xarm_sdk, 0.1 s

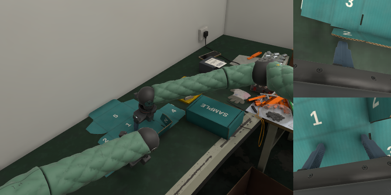R 878 -147 767, 30 2 -95, 6 -100 0, 84. L 703 38 800, 46 3 -89, 6 -100 0, 0. Base. Camera 158 338 1557, 65 -48 -59, -65 -76 -10
right.set_servo_cartesian([877.5, -146.5, 767.1, -180.0, -17.3, 3.5])
right.set_gripper_position(649)
left.set_servo_cartesian([702.9, 37.7, 799.6, -180.0, -27.2, 3.6])
left.set_gripper_position(0)
base.move(0.0, 0.0, 0.0)

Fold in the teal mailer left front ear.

right.set_servo_cartesian([877.5, -145.8, 758.9, -179.8, -17.1, 3.5])
right.set_gripper_position(648)
left.set_servo_cartesian([717.7, 38.0, 774.9, -179.9, -27.0, 3.6])
